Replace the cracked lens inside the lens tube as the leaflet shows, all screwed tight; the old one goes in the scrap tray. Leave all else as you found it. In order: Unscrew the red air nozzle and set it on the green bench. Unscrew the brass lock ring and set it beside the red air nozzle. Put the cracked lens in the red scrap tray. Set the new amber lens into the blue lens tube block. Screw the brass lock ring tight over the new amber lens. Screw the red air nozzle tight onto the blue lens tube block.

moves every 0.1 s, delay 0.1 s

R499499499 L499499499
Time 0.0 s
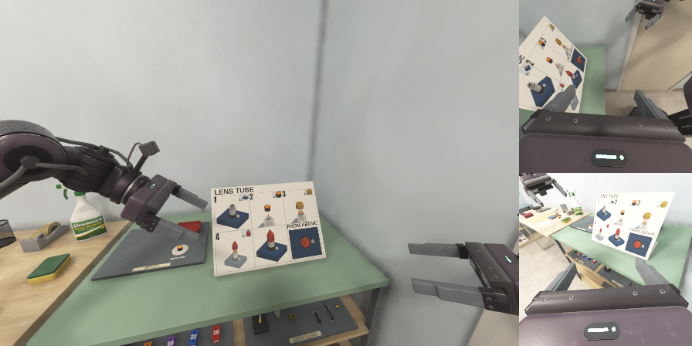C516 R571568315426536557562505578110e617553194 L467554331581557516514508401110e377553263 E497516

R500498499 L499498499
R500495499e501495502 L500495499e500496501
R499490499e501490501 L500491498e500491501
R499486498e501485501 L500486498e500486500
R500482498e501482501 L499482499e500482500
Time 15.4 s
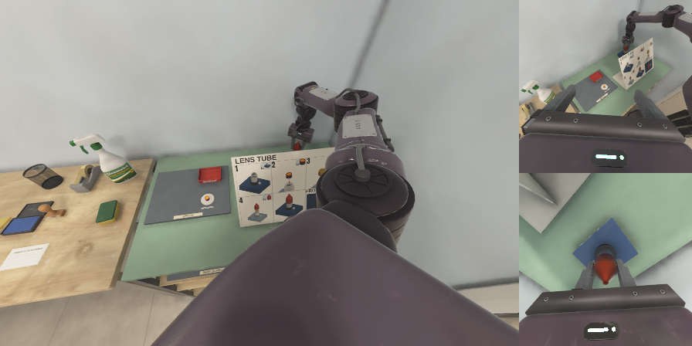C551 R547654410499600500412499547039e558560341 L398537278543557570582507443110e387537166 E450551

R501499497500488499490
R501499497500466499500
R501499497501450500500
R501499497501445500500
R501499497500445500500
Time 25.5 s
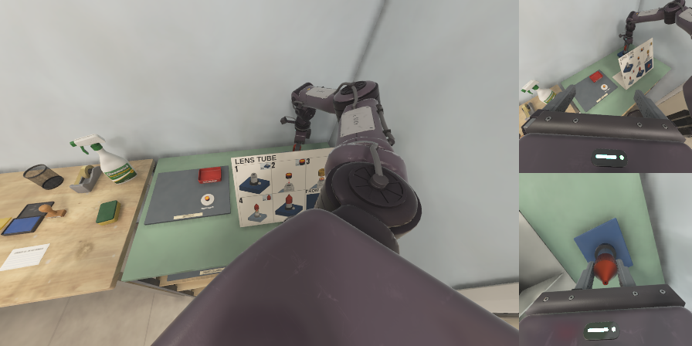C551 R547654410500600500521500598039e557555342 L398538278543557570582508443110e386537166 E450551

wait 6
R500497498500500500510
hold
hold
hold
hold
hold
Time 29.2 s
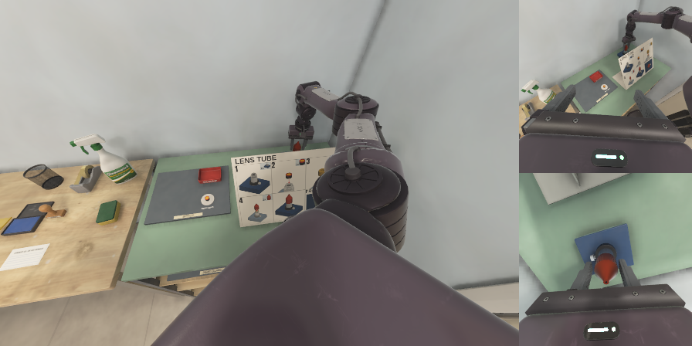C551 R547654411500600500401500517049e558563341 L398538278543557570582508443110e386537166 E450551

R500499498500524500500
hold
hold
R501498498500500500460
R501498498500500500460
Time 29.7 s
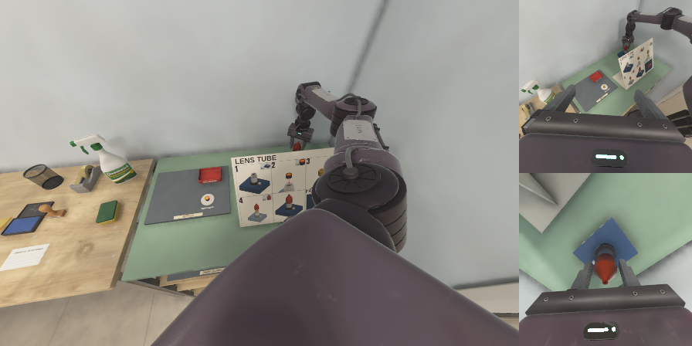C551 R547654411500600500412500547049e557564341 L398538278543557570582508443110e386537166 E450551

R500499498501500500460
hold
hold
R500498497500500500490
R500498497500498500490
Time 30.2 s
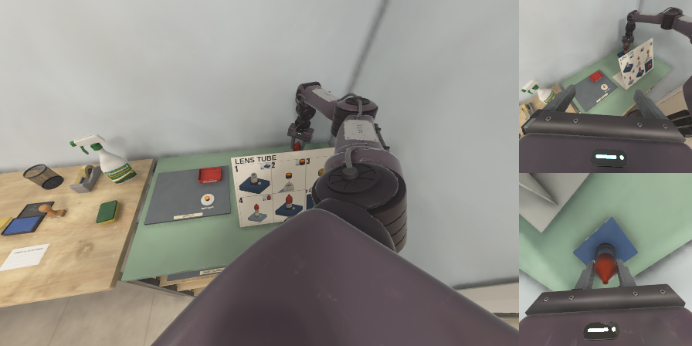C551 R547654411500600500412500547040e558564341 L398538278543557570582508443110e386537166 E450551

R500498497500481501490e497497503
R500498497500460501500
R500498497500449500500
R500498497500446500500
R500498497500446500500
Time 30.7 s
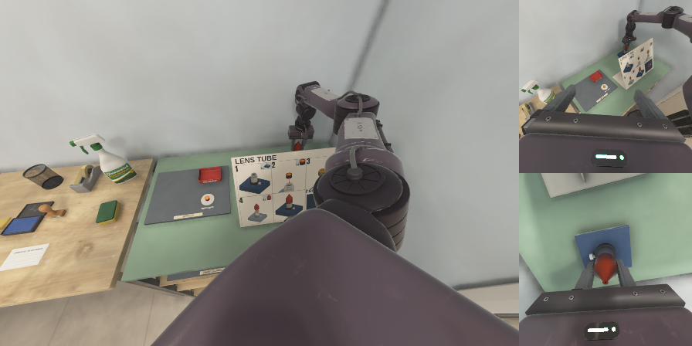C551 R547654411500600500401500487040e558562341 L398538278543557570582507443110e387537166 E450551

R501498497500446500500
R501498497500446500500
R501498497500446500500
R501498497500446500500
R501498497500447500500
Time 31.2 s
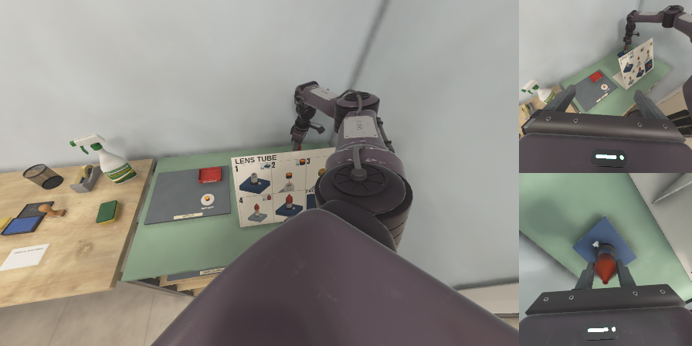C551 R547654410500600500462500408040e558561341 L398538278543557570582507443110e387537166 E450551

R501498498500447500500e494495503
R501498498500446500500
R501498498500446500500
R501498498500446500500
R501498498500446500500
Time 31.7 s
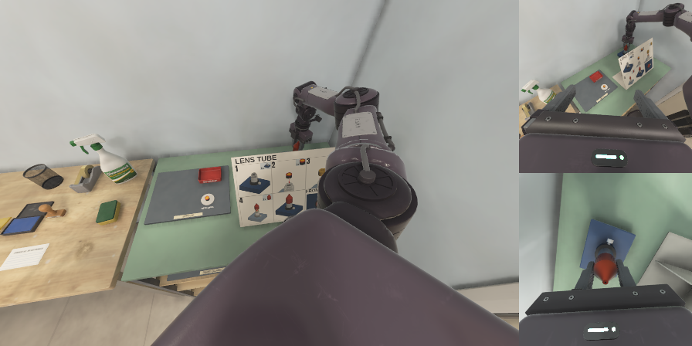C551 R547654410500600500560500420040e558559341 L398538278543557570582507443110e387537166 E450551

R501498498500447500500
R501498498500446500500
R501498498500446500500
R501498499500446500500
R501498499500446500500
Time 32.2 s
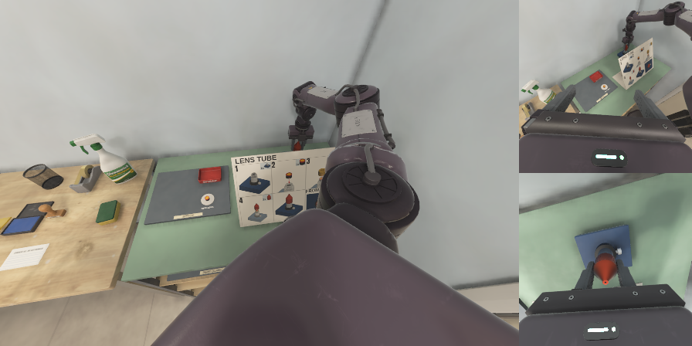C551 R547653410500600500599500511040e558557342 L398538278543557570582508443110e387537166 E450551

R501498499501446500500
R500498499501446500500e498494501
R500498498500446500500
R500498498500448500500
R500498498500465500500
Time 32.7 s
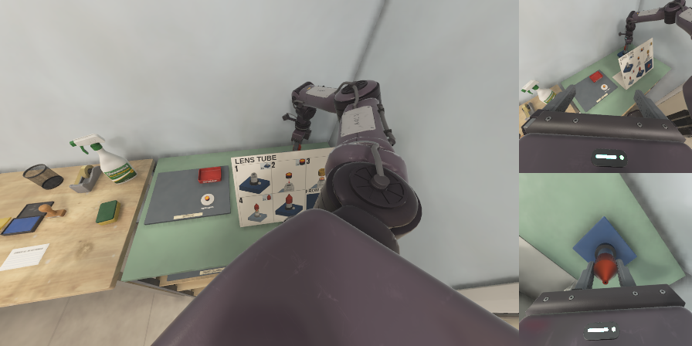C551 R547653410500600500541500591040e557555342 L398538278543557570582508443110e386537166 E450551

R500498498500487500500
hold
hold
R500498498500500500510
hold
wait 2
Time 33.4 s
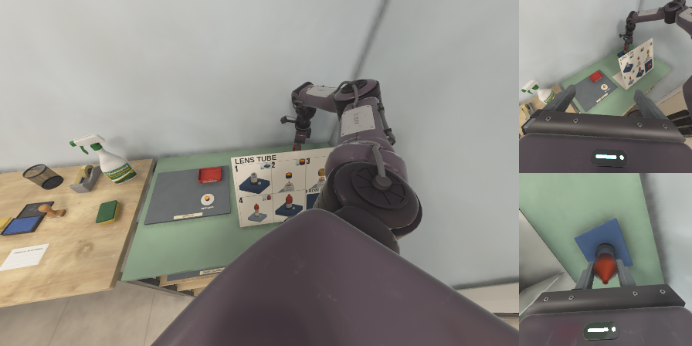C551 R547653410500600500521500598043e557554342 L398538278543557570582508443110e386537166 E450551

hold
hold
R500499498500508500500
R500499498500530500500
R500499498501547500500
R501498498501553500500
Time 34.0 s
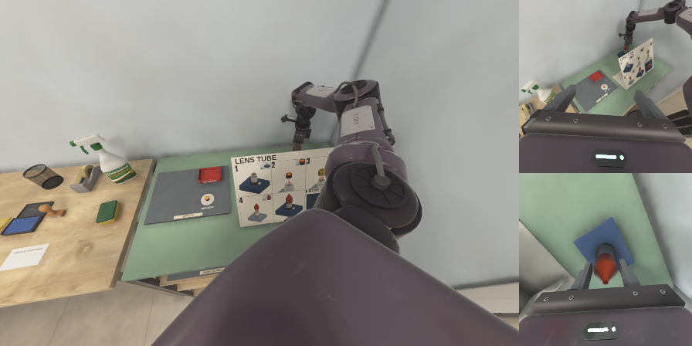C551 R546653410500600500541500591050e557555342 L398538278543557570582508443110e387537166 E450551

R501498498500554500500
R501499498500554500500
R499499498500554500500
R500499498500554500500
R500499498500553500500
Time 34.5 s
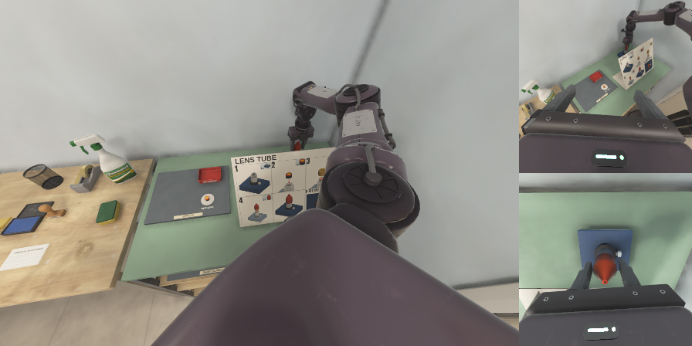C551 R547653410500600500599500511050e558557341 L398538278543557570582508443110e386537166 E450551

R501498498500553500500
R500498498500554500500e495501503
R500499498500554500500
R499498499500553500500
R500499498500553500500
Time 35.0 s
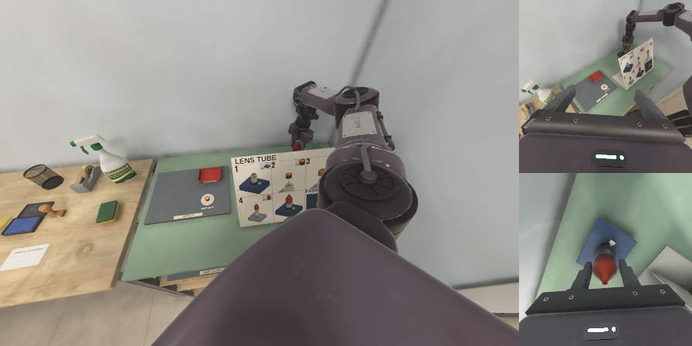C551 R547654411500600500560500420050e558559341 L398538278543557570582508443110e386537166 E450551

R500499498500554500500
R500499498500554500500
R500499498500554500500
R500499497500553500500
R500498498500553500500
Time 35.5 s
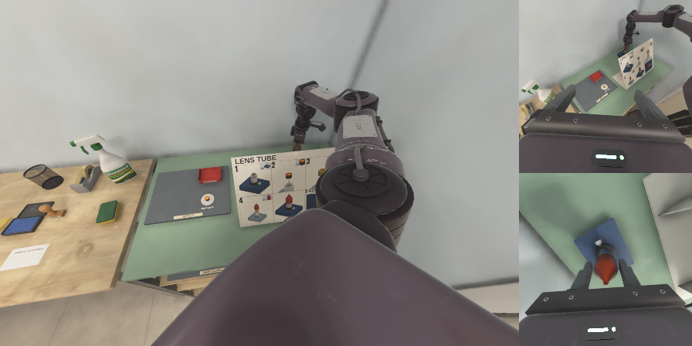C551 R547654411500600500462500408050e558561341 L398538278543557570582507443110e386538166 E450551

R500498498500554500500
R500499498500554500500
R500499498500553500500
R500499498500554500500e496502501
R500499497500554500500
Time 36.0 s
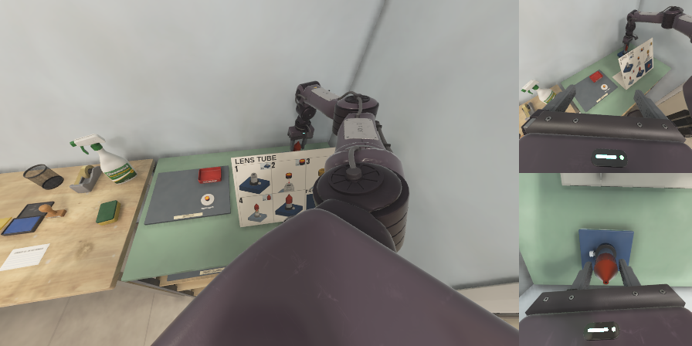C551 R547654411500600500401500486050e558563341 L398538278543557570582508443110e386538166 E450551

R500498498500545500500
R500498498500524500500
hold
hold
R501499498500500500460
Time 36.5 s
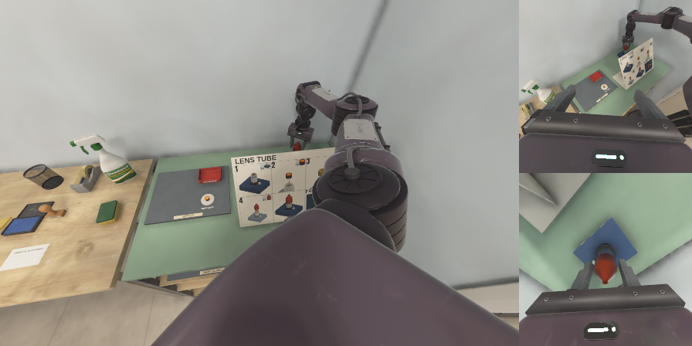C551 R546653411500600500412500547050e558563341 L398538278543557570582508443110e386537166 E450551

R501499498500500500460
R500499497501499500460
hold
R500499497500500500490
R500499497500500500490
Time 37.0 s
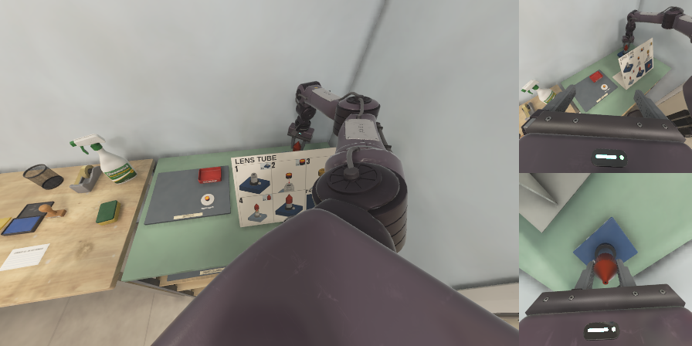C551 R547654411500600501412500547040e559563340 L398538278543557570582507443110e387537166 E450551

R500498497500499500490
R500498497500481500500
R500498497500459500500
R500498497500449500500
R500498497500446500500
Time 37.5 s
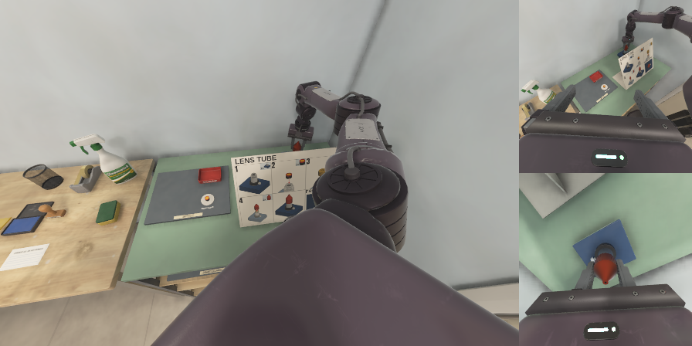C551 R546653410500600500402500518039e559563340 L398538278543557570582507443110e386537166 E450551

R501498497499446500500
R501498497499446500500
R501498497500447500500e496495502
R501498497500447500500
R501498497500446500500
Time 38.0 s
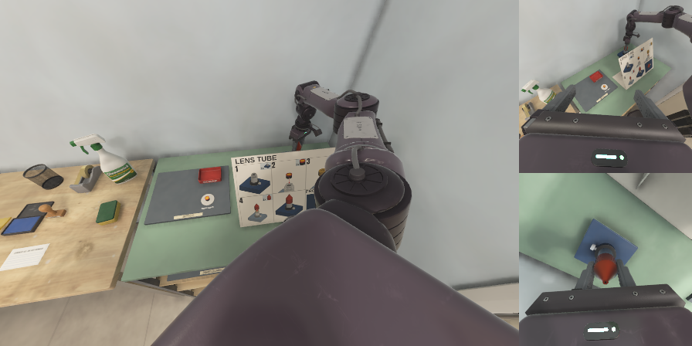C551 R547653410500600500435500424039e558561341 L398538278543557570582507443110e387537166 E450551

R501498497500446500500
R501498497500446500500
R501498497500446500500
R501498498500447500500
R501498498500447500500
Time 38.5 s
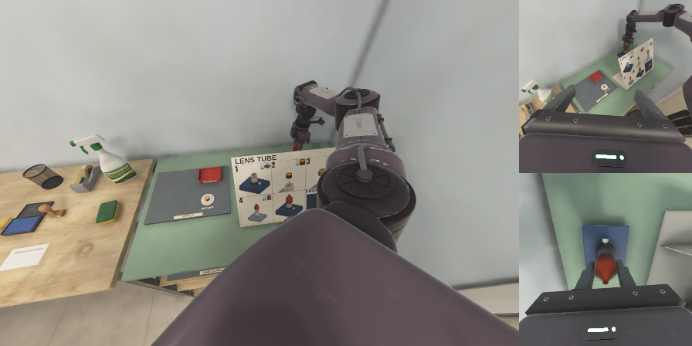C551 R547653410500600500533500405039e558559341 L398538278543557570582507443110e387537166 E450551

R501498498500446500500
R501498498500446500500
R501498498500446500500e495494502
R501498498500446500500
R501497498500446500500
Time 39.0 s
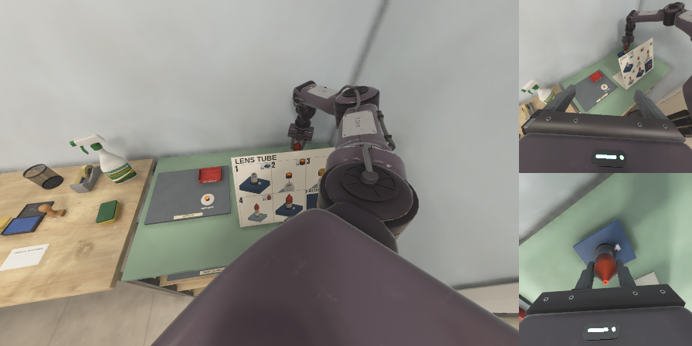C551 R547653410500600500598500480039e558557341 L398538278543557570582508443110e387537166 E450551

R501497498500446500500
R501496498500446500500
R500496498500447500500
R500497498501447500500
R500497498500448500500
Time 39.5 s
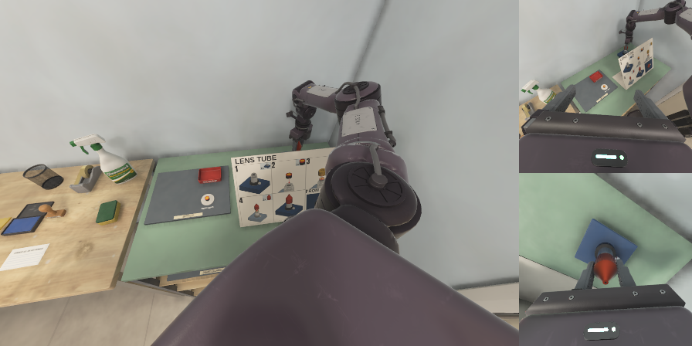C551 R547652410500600500567500574039e558555342 L398538278543557570582508443110e387537166 E450551

R500497498500465500500
R499498498500486500500
hold
hold
R500488498500501500500
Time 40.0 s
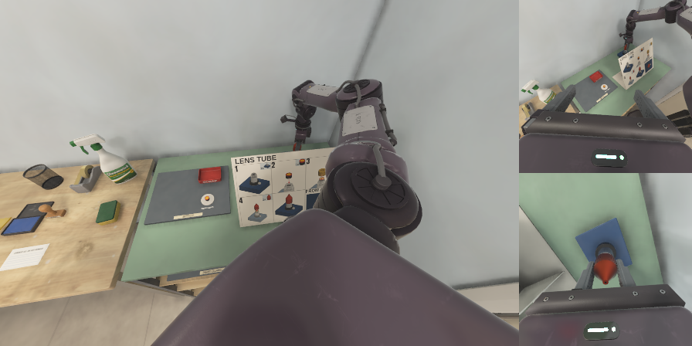C551 R547652410500600500520500598039e558554341 L398538278543557570582507443110e387537166 E450551

R500478498500504501500
R497474498500520501500
R491477496500536500500
R475486493500541499500
R458496491500541499500
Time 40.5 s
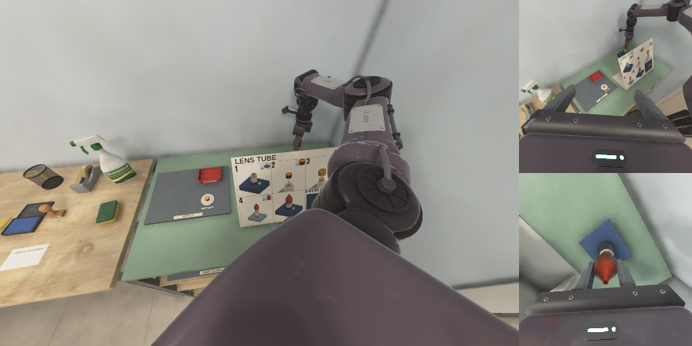C551 R545643410500600500548500587039e561552340 L398538278543557570582508443110e386537166 E450551

R449502490500538500500e482499507
R448504489500535500500e478498508
R448504489500534500500e475502509
R449505489500534501500
R450507489500536500500
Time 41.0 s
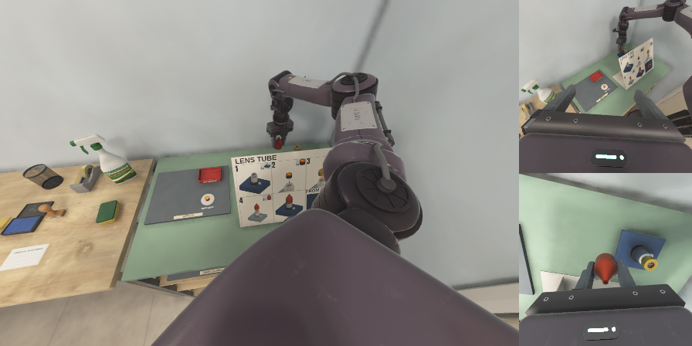C551 R518643406501600500594500534039e552551344 L398537278543557570582507443110e387537166 E450551

R453511489500539500500
R463520491501544500500
R475529494501549500500
R488536496500552501500
R496539498500551501500
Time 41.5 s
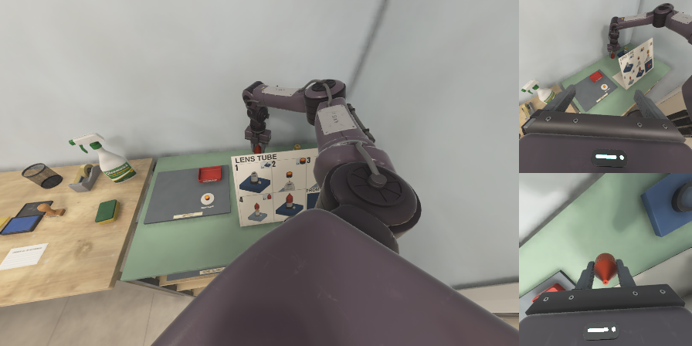C551 R496652402501600500590499456039e538557346 L398536278543557570582507443110e387537167 E450551

R501537499500546500500
R501532498501538500500
R500522498501522500500
R500514498
R501506498e487504498
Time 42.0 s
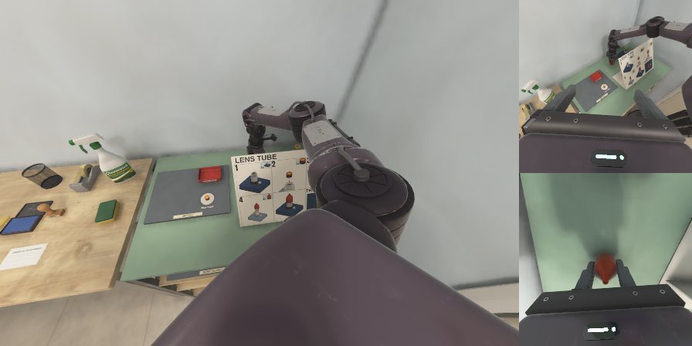C551 R495671401500600500535500406039e531569345 L399536278543557570582508443110e387537166 E450551

hold
hold
R500500498
R500500498500500500517
hold
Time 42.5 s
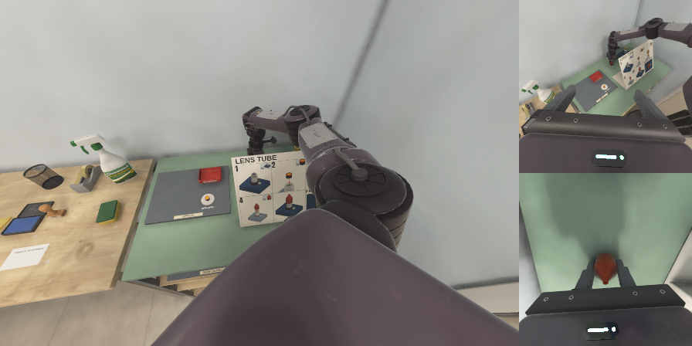C551 R495674402500600500534500406039e529571345 L398538278543557570582508443110e387537166 E450551

hold
hold
hold
hold
R501496498
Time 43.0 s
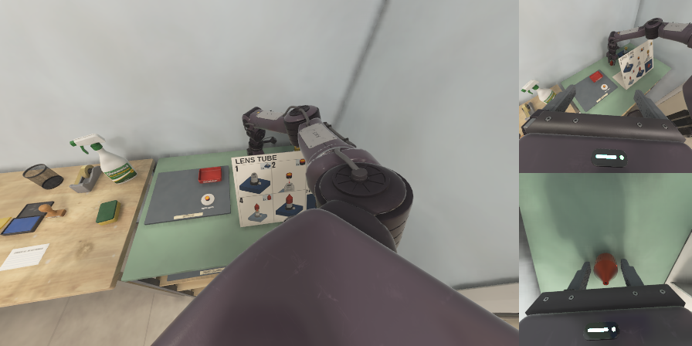C551 R495675401500600500534500406056e529571344 L399538278543557570582507443110e387537166 E450551

R501487498
R501477498500503500500
R501464498500519500500
R500455498500535500500
R503452499500544500500
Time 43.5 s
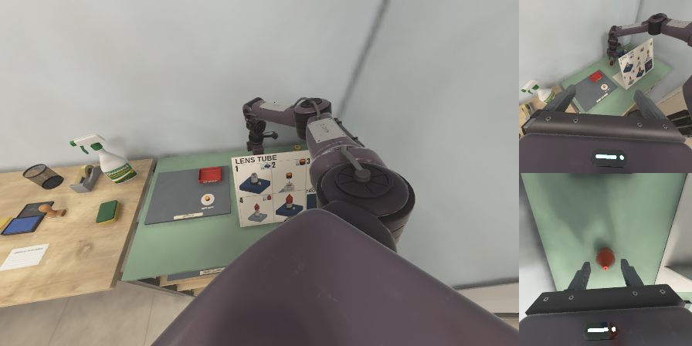C551 R495663401500600500515500401056e535567345 L399538278543557570582507443110e387537166 E450551

R507455499500547500500e510479503
R516463501500547500500e511474503
R526472503499548500500e513477500
R537484504499548500500e517486498
R545492506500547500500e521495497
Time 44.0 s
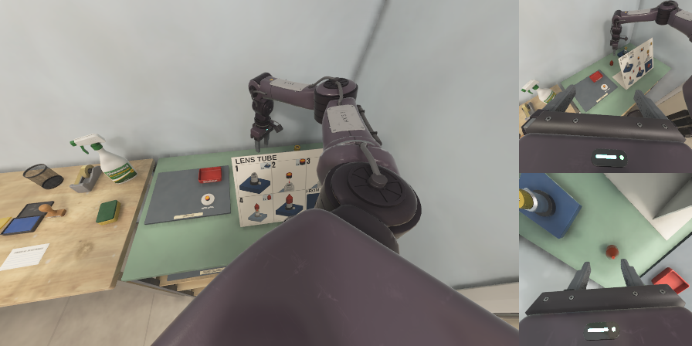C551 R504643403500600500431500427056e545555346 L398538278544557570582507443110e387537166 E450551

R548497507500546500500
R549499508500545500500
R549500507500544500500
R548500507500545500500
R546501506500544500500
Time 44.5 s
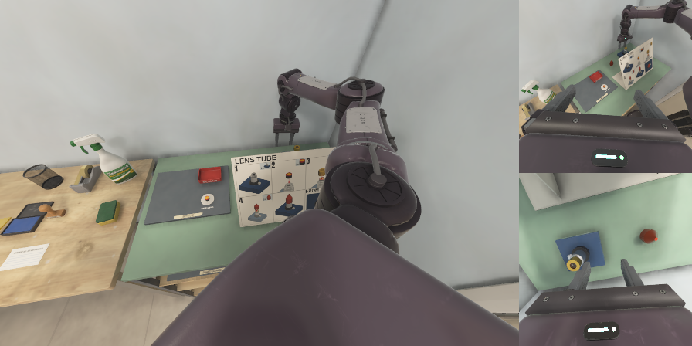C551 R530642408500600500400500507056e557554342 L398538278543557570582508443110e386537166 E450551

R541504505500540500500
R529507503500530500500
R515509501500519500500
R505507500501509500500
R501502499501503499500
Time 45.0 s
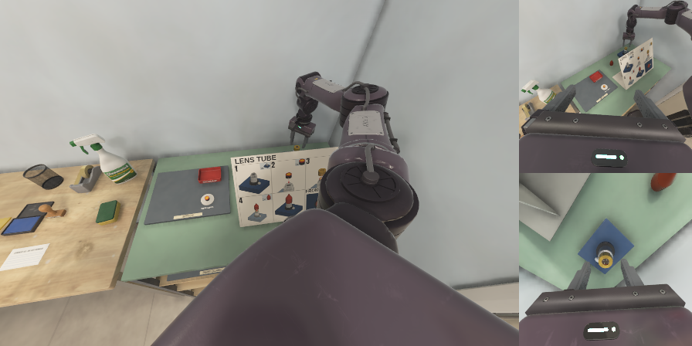C551 R546646410499600500421500561056e560556341 L398538278543557570582508443110e386537166 E450551

hold
hold
hold
hold
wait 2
R500500498
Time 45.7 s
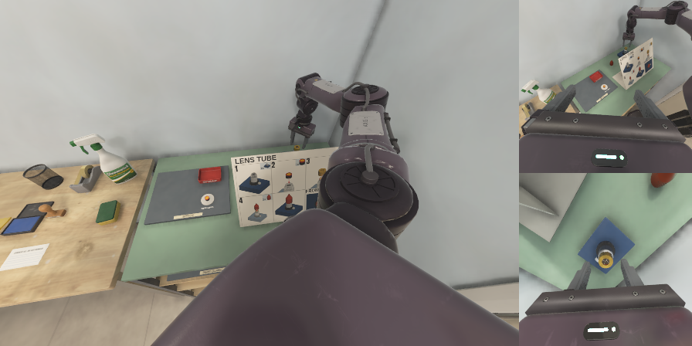C551 R546646410500600500421500562056e560557340 L398538278543557570582508443110e386537166 E450551

hold
hold
hold
R500507499500500500488
R500514499
R500514498
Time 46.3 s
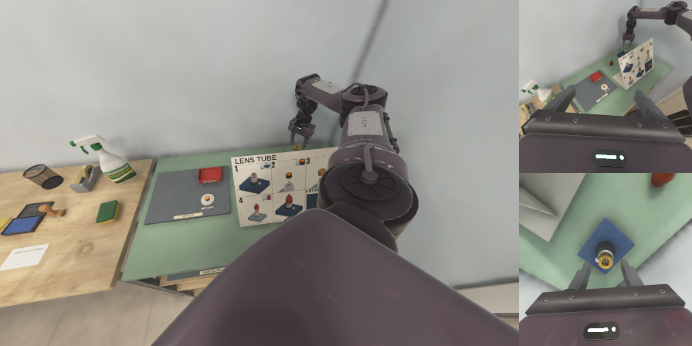C551 R546648411500600500421500562056e559557341 L398538278543557570582508443110e386537166 E450551

R500510498
R500505498
R500501498
hold
R501499498
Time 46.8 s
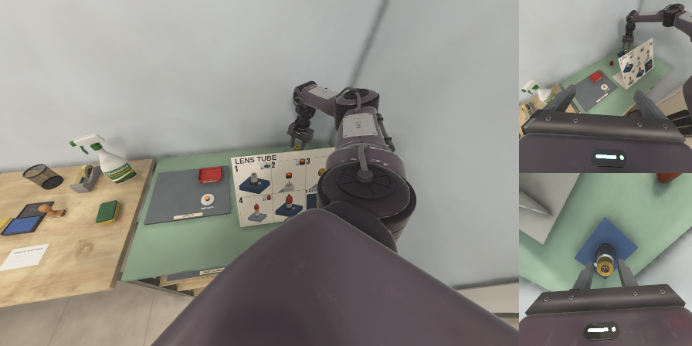C551 R546654411500600500421500562044e558559341 L398538278543557570582508443110e386537166 E450551

hold
R500499498
R500499498500500500460
R500499498500500500460
R500498498500500500460
hold
R500499498500500500460
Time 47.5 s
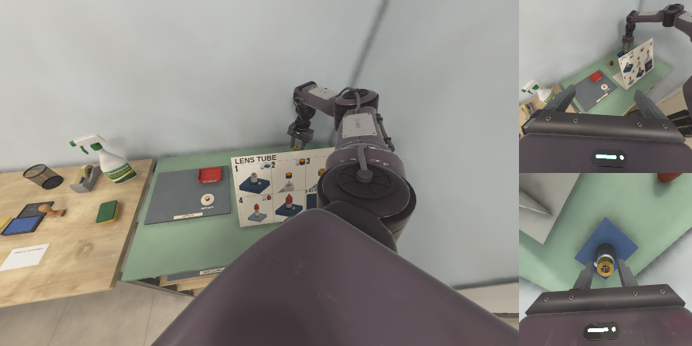C551 R547654411500600500421500562040e558559341 L398538278543557570582508443110e386537166 E450551

R500499498
R500499498500496500500
R500499498500477500500
R500499498500456500500e496495501
R500499498500448501500
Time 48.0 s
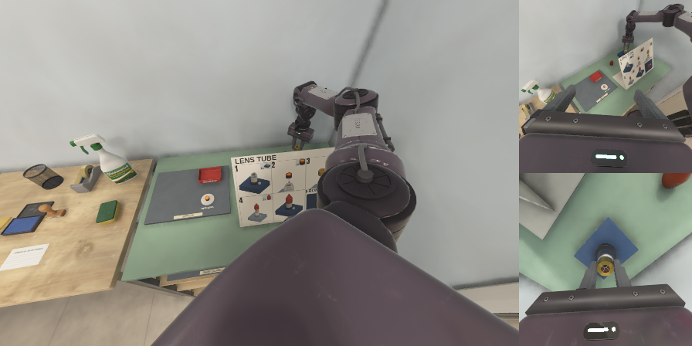C551 R547654411500600500413500549030e557559341 L398538278543557570582508443110e386537166 E450551

R500499498500447501500
R500499498500446500500
R500499498500446500500
R500499498500446500500
R500499498500446500500
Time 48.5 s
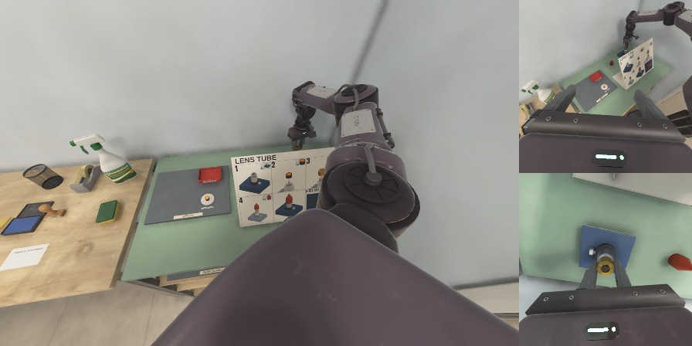C551 R546653411500600500413500451030e557557342 L398537278543557570582508443110e386537166 E450551

R500499498500446500500
R500499498500446500500e495494502
R500499498500446500500
R500499498500447500500
R500499498500447500500
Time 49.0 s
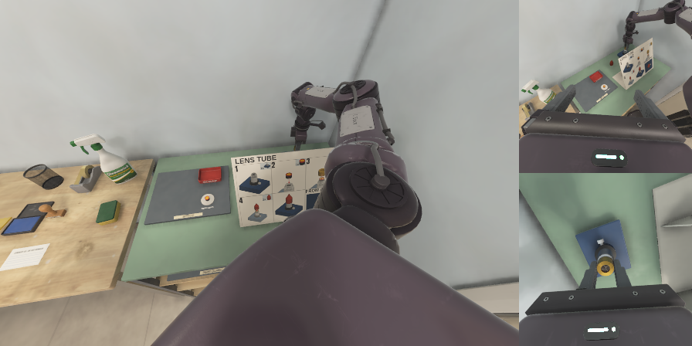C551 R546654411500600500499500400030e557555342 L398538278543557570582508443110e386537166 E450551

R500499498500446500500
R500499498500446500500e497502501
R500499498500446500500
R500499498500446500500
R500499498500446500500e497503501
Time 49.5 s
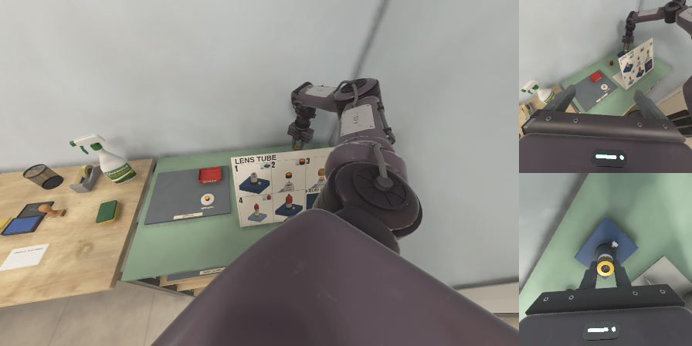C551 R546653411500600500586500448030e557554342 L398538278543557570582508443110e386537166 E450551

R500499498500447500500
R500499498500446500500
R500499498500446500500
R500499498500446500500e496503501
R500499498500446500500
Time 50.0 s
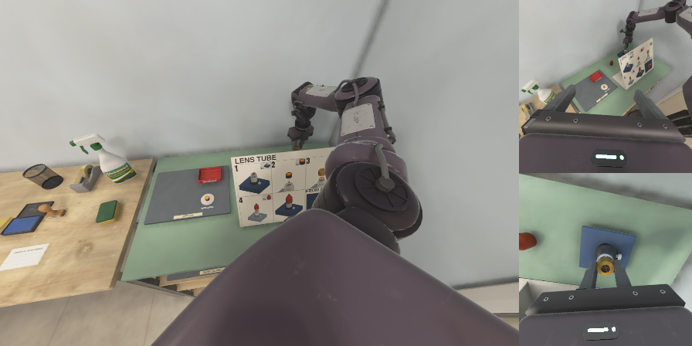C551 R546653411500600500588500548030e557553342 L398537278543557570582508443110e386537166 E450551

R500499498500451500500
R500499498500469500500
hold
hold
hold
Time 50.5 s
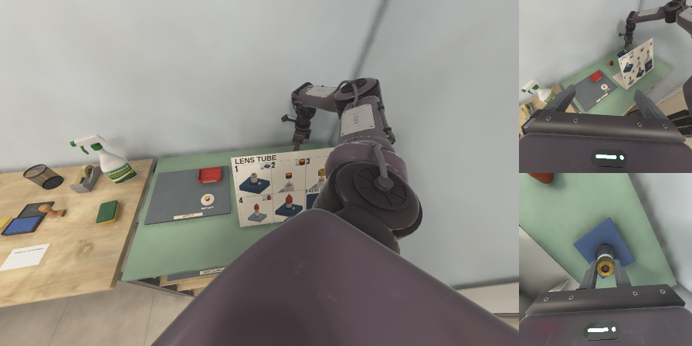C551 R546654411500600500537500593030e557554342 L398538278543557570582508443110e386538166 E450551

R500499498500500500510
hold
hold
hold
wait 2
R500498498500513500500
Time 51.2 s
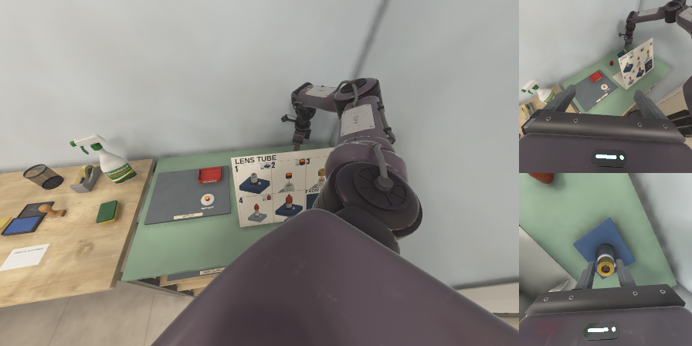C551 R546654411500600500537500593040e557554342 L398538278543557570582507443110e386538166 E450551

R500498498500535500500
R501499498500549500500
R501499498500553500500
R500498498500553500500
R500498499500554500500
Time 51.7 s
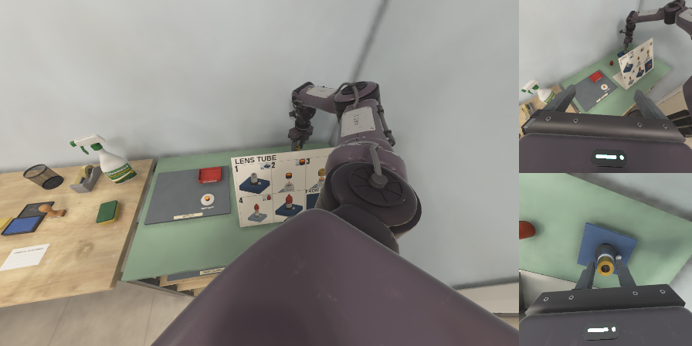C551 R547654410500600500591500541040e557556342 L398538278543557570582508443110e386538166 E450551

R500499498500554500500
R500499498500554499500
R500498498500553499500
R500499498500553500500
R500499498501554500500
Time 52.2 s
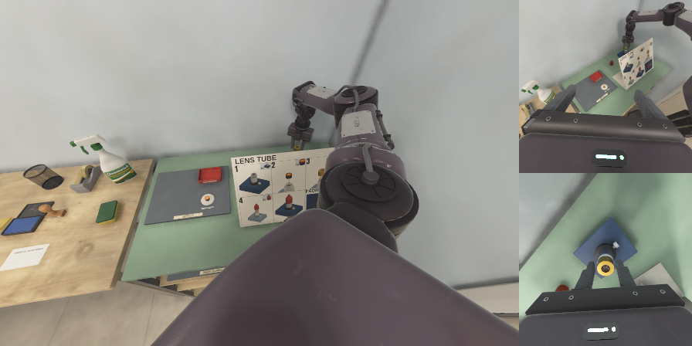C551 R546654411500600499582499442040e557558342 L398538278543557570582508443110e386538166 E450551

R500499498500554500500
R500498498500553500500
R500499498500554500500
R500499498500554500500
R500499498500554500500
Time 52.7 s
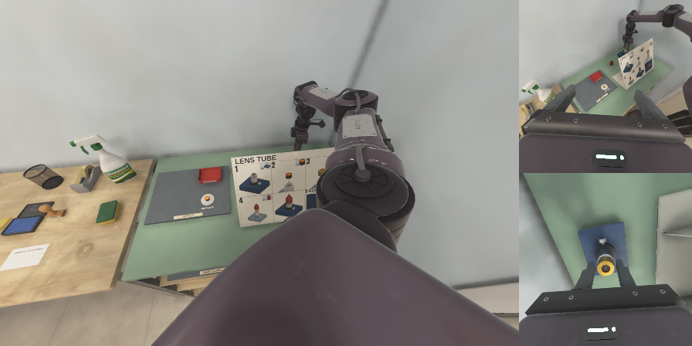C551 R547654411500600500491500400040e557560341 L398538278543557570582508443110e386538166 E450551

R500499498500553500500
R500498498500554500500e496501501
R500498497500554500500
R500498498500553500500
R500499498500553500500
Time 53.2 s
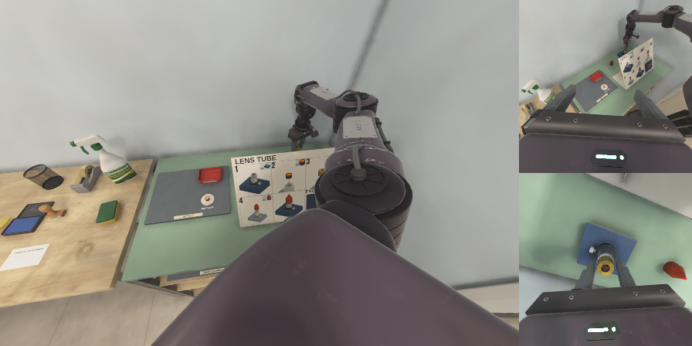C551 R547654411500600500410500457040e557561341 L398538278543557570582508443110e386538166 E450551

R500499497500554500500
R501499498500554500500
R501499498500554500500
R500499497500541500500
R500499498501519500500
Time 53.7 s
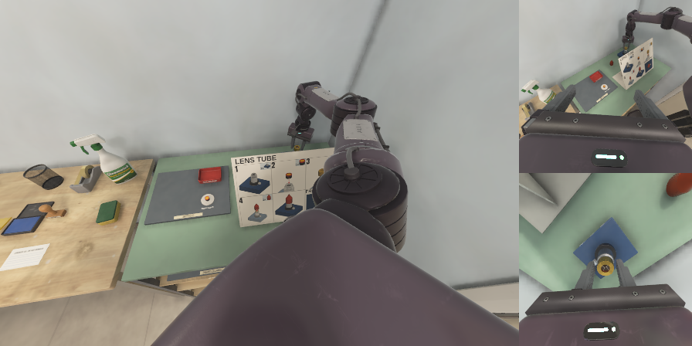C551 R547654411500600499416500554040e557564341 L398538278543557570582507443110e386538166 E450551

hold
R500498498500500500500
hold
hold
R500499498500500500461
